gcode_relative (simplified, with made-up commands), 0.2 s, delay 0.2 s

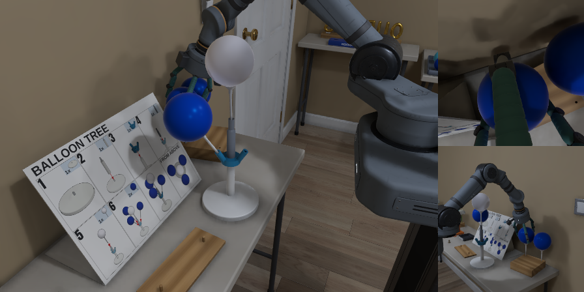R 668 -190 961, 40 4 -91, 25 -96 8, 107. Base. Camera 247 729 1440, 26 -81 -53, -95 -30 -1

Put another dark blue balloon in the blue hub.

G91 G1 X-9.4 Y3.2 Z22.9 A-0.5 B-0.2 C2.0 S104.9
